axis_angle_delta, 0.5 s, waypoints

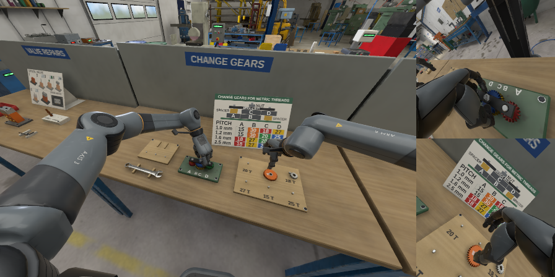R 546 -201 138, 1 0 -100, 100 0 1, 60, tips 17 8 124, 27 85 124, 6 84 125, -13 40 66. L 563 95 59, 1 2 -100, 72 70 2, 17, tips 18 -23 107, 26 -70 109, 6 -44 75, -13 -40 67. Base. Head 7 42. Camera 134 10 601, 74 9 -67, 12 -99 0

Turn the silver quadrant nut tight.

right position: 0.0 0.0 0.0; gripper: 6.0; thumb: 0.0 0.0 0.0; index: 0.0 0.0 0.0; middle: 0.0 0.0 0.0; ring: 0.0 0.0 0.0
left position: 0.4 0.3 0.1; rotation: -0.03 -0.01 1.00 60.2; gripper: 1.8; thumb: 0.0 0.0 0.0; index: 0.0 0.0 0.0; middle: 0.0 0.0 0.0; ring: 0.0 0.0 0.0
head: 0.2 0.0
